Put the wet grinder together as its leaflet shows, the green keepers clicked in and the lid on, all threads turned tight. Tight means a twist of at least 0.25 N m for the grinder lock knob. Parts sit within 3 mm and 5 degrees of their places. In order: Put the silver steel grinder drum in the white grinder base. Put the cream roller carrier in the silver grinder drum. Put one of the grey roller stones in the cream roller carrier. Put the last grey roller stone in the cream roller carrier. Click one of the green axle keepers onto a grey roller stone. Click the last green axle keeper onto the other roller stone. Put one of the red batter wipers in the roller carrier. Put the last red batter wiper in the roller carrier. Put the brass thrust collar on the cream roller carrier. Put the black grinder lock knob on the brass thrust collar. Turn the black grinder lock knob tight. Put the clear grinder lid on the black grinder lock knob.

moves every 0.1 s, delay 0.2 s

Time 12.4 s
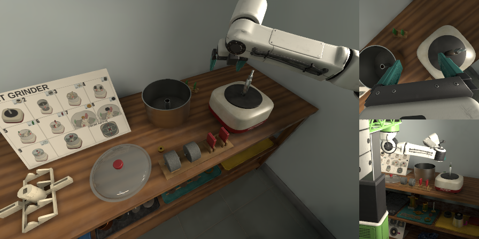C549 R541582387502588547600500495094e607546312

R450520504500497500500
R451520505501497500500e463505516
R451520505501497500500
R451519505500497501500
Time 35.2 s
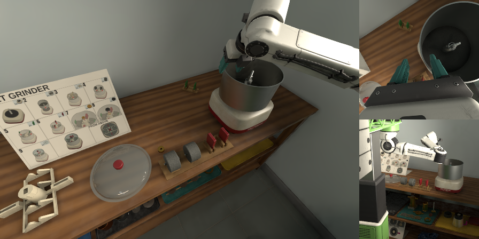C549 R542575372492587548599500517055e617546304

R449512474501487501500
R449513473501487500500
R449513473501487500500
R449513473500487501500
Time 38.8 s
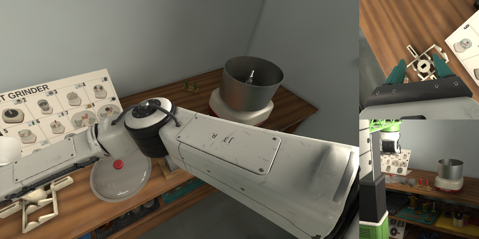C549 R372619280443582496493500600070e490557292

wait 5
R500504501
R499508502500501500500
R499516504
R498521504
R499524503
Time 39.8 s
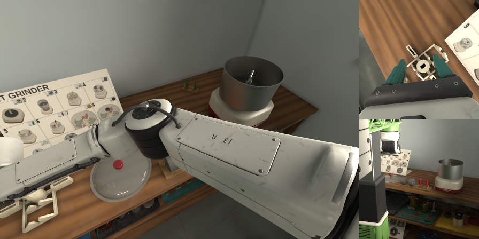C549 R372621281443582496494500600070e489559291

R500523501
R500521501
R500518500
R500513500
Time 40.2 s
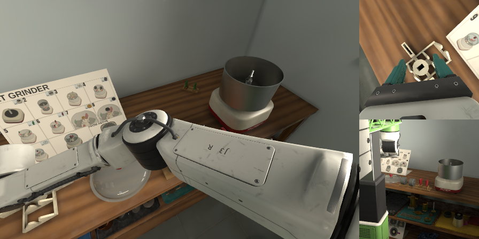C549 R371631282443582497494500600070e488563286

R500507500
R500503500
hold
hold
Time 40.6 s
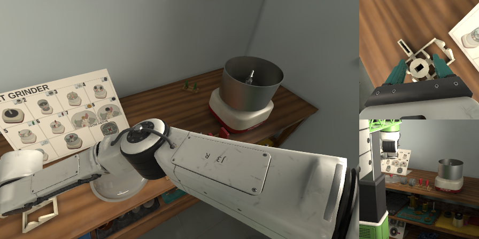C549 R371636282443582497494500600070e487565284

R501500500499501500460
R501500500499501500460
R500499500500500500460
R500499500500499500460
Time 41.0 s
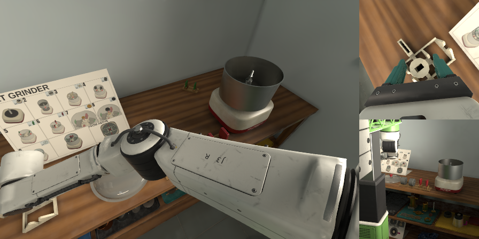C549 R371636282443582496495501600067e488565284

R500499500500500500460
R500500500500500500460
R500500499500500500490
R500500500500500500490
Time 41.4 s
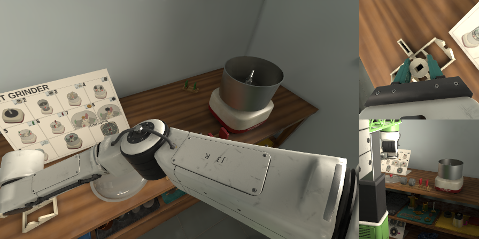C549 R371636282443582496494501600043e488565284

R500500500500500500490
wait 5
R500493500
R502486501
R507472504500502500500e510487521
R514462508500505500500
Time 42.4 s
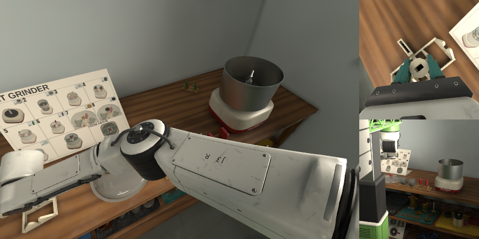C549 R371635282443582496494501600043e488564286

R523455514500508500500
R532455518500511500500
R538456521500512500500
R541461523500512500500
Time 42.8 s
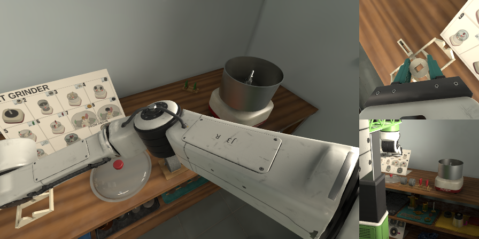C549 R378619286443582501503500600043e498559300

R545469525500512500500
R549476527500512500500
R552480528500512499500
R553482529500513499500e545496522
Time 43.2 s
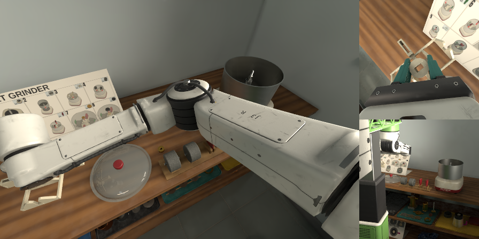C549 R396605296443582512520500598043e515557312

R553483529500513500500
R554483529499512500500
R554483529499512500500
R554483529500512499500
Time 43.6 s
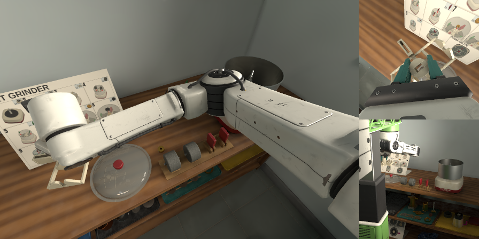C549 R418597308446582521537500593043e534556321

R554483529500513499500
R554482529500513500500
R554482529500512500500
R554482529500512499500
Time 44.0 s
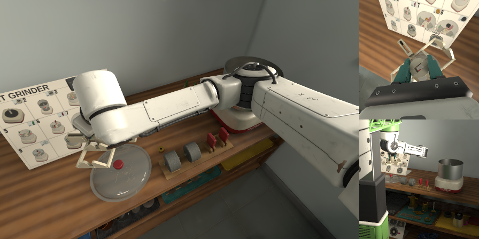C549 R441590320451582530553501585043e554555324

R554483529500513499500
R555483529500513500500
R555483529500512500500
R555482529500512500500
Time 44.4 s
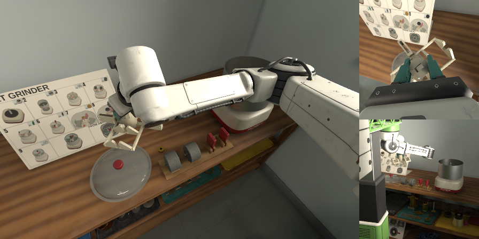C549 R463583332457582538567501574043e573553323

R554483528500513499500
R554483528500513499500
R554483528500512500500
R555482528500512500500
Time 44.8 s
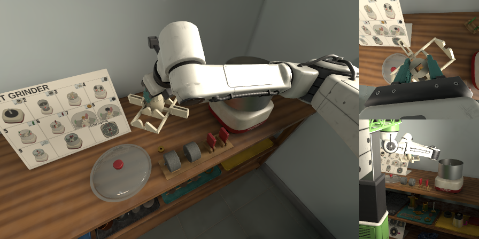C549 R486576344465582545580500561043e591549319

R554482527500512500500
R554483527500512500500
R554484528500513500500
R555486528500513500500
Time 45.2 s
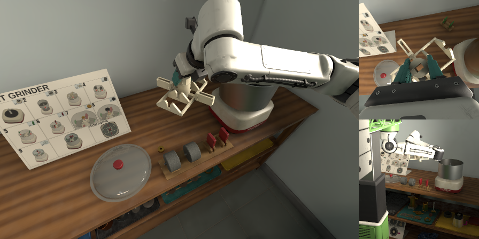C549 R508569356473582551589501546043e607546312

R555489528500512499500
R556491528500512499500
R556493527500512500500
R556495527500512500500
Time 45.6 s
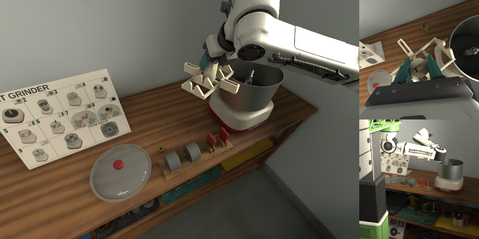C549 R531564368483582554596500529043e617544304

R556496528501513500500
R555496528501513500500e514493487
R555496527500512500500e512492489
R553498525500511500500
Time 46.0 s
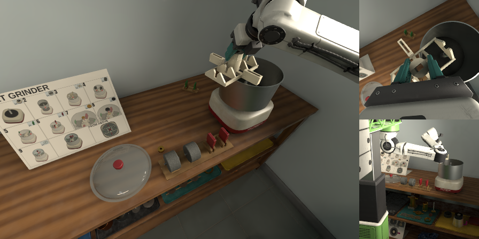C549 R555562380493582557599501512043e625543298

R542506520500509500500
R530515514501507499500
R516526508
R506533503
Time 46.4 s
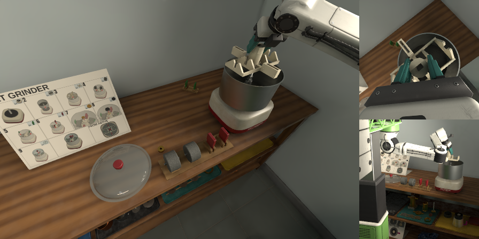C549 R575564389501582557600501497043e627543294

R500531500500500500500
R499526499
R500517499
R500510499
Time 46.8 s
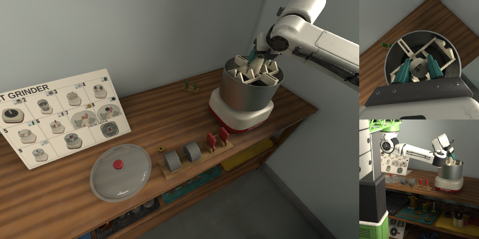C549 R577576391503582557600500495043e627551292

R500504500
hold
hold
hold
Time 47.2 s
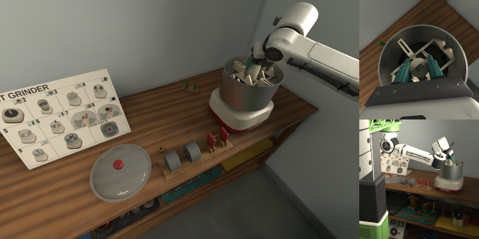C549 R577580391503582557600500495043e627553292

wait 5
R500500499
hold
R499501500
R499503501
R499507501
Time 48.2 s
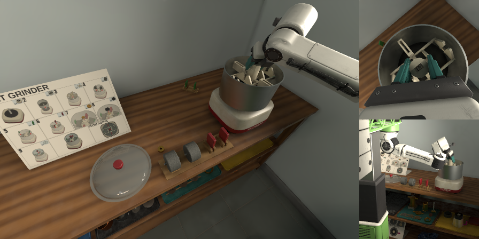C549 R577581391503582557600500495043e627553292

R499510500
R500512499
R500514499
R500514500
